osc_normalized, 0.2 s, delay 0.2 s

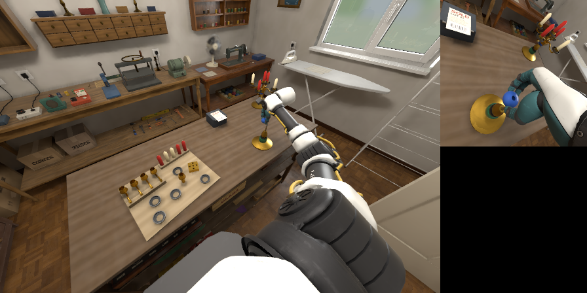R 454 -687 190, 0 1 -100, 81 -59 0, 27, tips 15 26 124, 24 69 126, 6 67 125, -10 43 56, -22 42 51. Base. Head -37 46. Camera 55 -56 696, 55 -42 -72, -61 -79 0

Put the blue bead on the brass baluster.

[-0.002, -0.001, 0.003, 0.000, 0.000, 0.000, 0.75, -0.006, -0.007, 0.006, 0.002, 0.007, -0.001, 0.000, 0.000, 0.000, 0.000, 0.000, 0.000, 0.000, 0.000, 0.000, 0.000, 0.000, 0.000, 0.000, 0.000]
